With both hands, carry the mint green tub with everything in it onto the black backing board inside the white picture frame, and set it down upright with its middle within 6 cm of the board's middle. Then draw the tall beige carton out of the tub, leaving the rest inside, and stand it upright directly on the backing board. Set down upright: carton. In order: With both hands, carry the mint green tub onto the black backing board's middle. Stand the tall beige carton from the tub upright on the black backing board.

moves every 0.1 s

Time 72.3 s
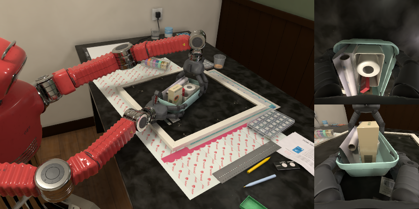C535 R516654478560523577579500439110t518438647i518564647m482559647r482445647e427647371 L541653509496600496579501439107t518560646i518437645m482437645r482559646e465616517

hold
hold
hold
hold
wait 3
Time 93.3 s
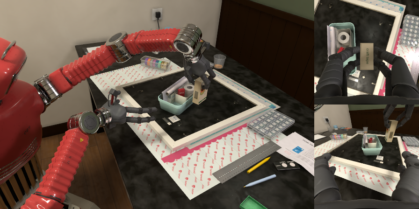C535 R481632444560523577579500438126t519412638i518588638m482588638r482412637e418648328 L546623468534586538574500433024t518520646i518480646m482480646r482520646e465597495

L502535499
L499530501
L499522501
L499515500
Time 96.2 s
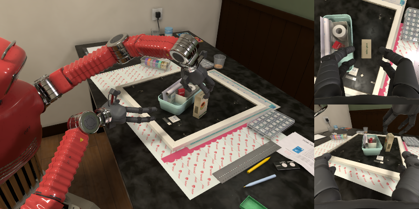C535 R481632444560523577579500438126t519412638i518588638m482588638r482412637e418648328 L542626464535586538574500432056t518536647i518464646m482464646r482536647e465598497

L492474492t500502500i500498500m500498500r500502500
L492476492t500505500i500495500m500495500r500505500
L492478493t500502500i500498500m500498500r500502500
L494483495t500505500i500495500m500495500r500505500
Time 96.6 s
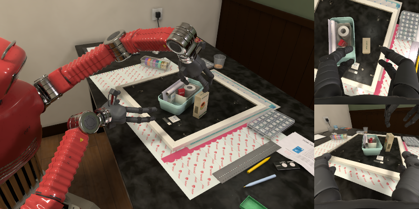C535 R481632444560523577579500438126t519412638i518588638m482588638r482412637e418648328 L539616460535586538574500432065t518541647i518460646m482460646r482540647e463593493

L496489497t500507500i500493500m500493500r500507500
L498494498t500509500i500490500m500490500r500510500
L499497500
hold
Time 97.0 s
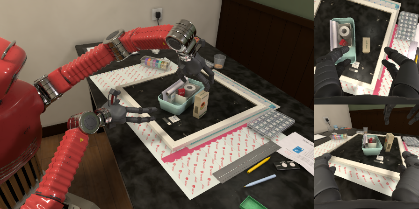C535 R481632444560523577579500438126t519412638i518588638m482588638r482412637e418648328 L539615460535586538574500432083t518550647i518450646m482450646r482550647e463592491

hold
hold
hold
hold
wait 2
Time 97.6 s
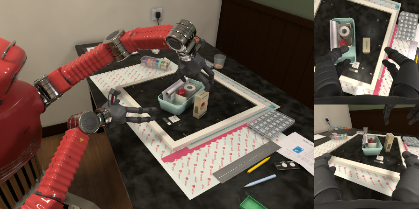C535 R481632444560523577579500438126t519412638i518588638m482588638r482412637e418648328 L539615460535586538574500432084t518550647i518450646m482450646r482550647e463592491

hold
hold
hold
hold
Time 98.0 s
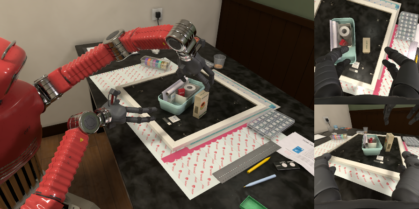C535 R481632444560523577579500438126t519412638i518588638m482588638r482412637e418648328 L539615460535586538574500432084t518550647i518450646m482450646r482550647e463592491

hold
hold
hold
hold
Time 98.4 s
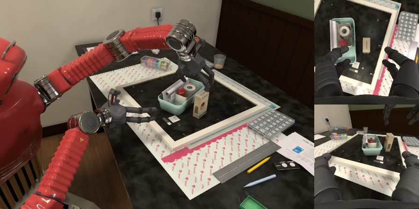C535 R481632444560523577579500438126t519412638i518588638m482588638r482412637e418648328 L539615460535586538574500432084t518550647i518450646m482450646r482550647e463592491

done
